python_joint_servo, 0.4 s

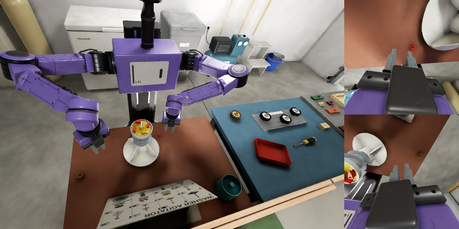R joints 125 57 67 104 -34 -112 52, 485 -261 263, 0 1 -100, 47 -88 -1, 17. L joints 107 36 66 128 -63 -84 97, 347 76 103, 0 0 -100, -29 -96 0, 29. Torso joints 662. Base. Camera 816 -153 829, -59 29 -75, 28 95 15
right.servo_j([2.178, 0.990, 1.163, 1.820, -0.590, -1.954, 0.916])
right.gripper.move(0.017)
left.servo_j([1.870, 0.620, 1.156, 2.240, -1.100, -1.469, 1.689])
left.gripper.move(0.029)
torso.move(0.662)
base.move(0.000, 0.000, 0.000)

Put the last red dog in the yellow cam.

right.servo_j([1.985, 1.101, 1.179, 1.684, -0.804, -1.852, 0.394])
left.servo_j([1.826, 0.434, 1.100, 2.199, -1.210, -1.349, 2.105])
